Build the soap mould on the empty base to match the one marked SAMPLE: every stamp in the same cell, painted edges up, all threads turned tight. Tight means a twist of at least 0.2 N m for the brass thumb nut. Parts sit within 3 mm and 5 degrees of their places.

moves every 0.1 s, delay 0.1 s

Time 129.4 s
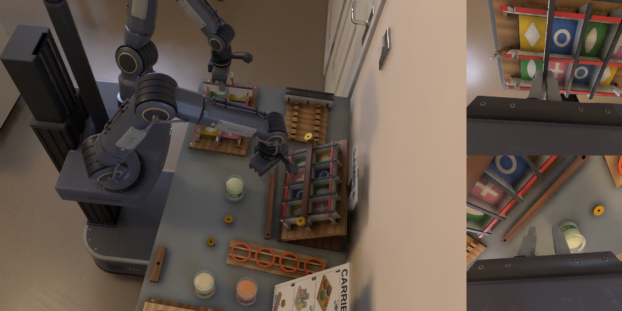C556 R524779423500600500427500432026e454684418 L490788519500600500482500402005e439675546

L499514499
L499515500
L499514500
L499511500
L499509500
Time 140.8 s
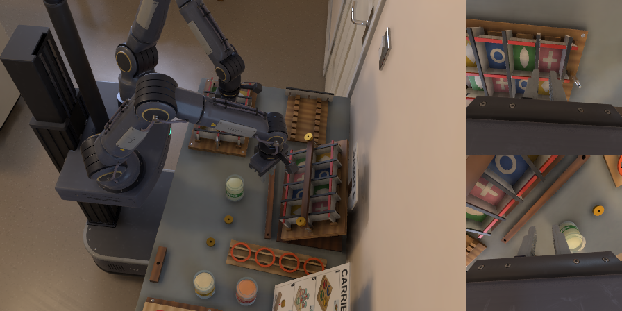C556 R524779423500600500427500432026e454684418 L499786486500600500482500402016e454678528

L545500529
L545499528
L546499528
L545500528
L546500529
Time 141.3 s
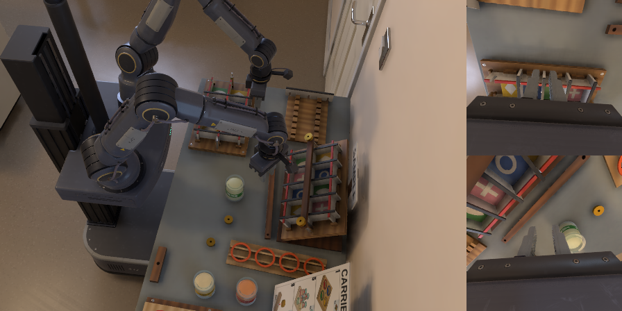C556 R524779423500600500427500432026e454684418 L523786500500600500482500402016e465684530

L545499528
L545499528
L546499529
L545500528500501499500
L542502526
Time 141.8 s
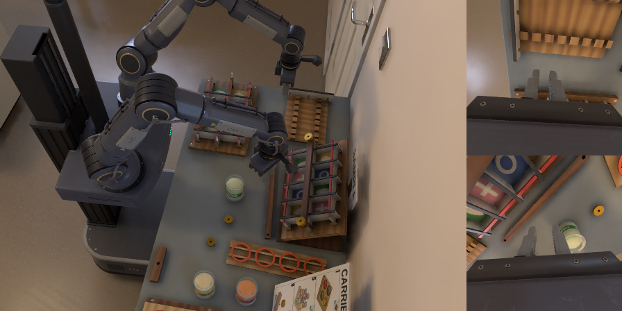C556 R524779423500600500427500432026e454684418 L548786515500600500482500402016e478695532

L538506524
L527512517
L516515510
L506509504
L501502501
